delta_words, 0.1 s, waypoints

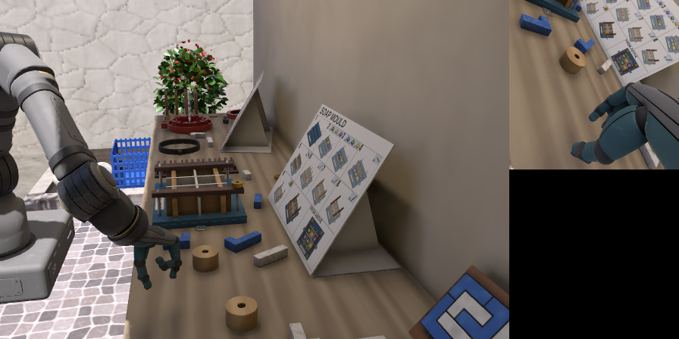R -159 417 675, 0 100 0, 76 0 65, 21, tips 13 16 105, 13 63 106, 5 37 63. Base. Camera 490, 0 32 95, 100 0 0

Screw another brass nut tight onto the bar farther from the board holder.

R right 0 cw 1 open 1t500499500i500500500m500500500 B486453500
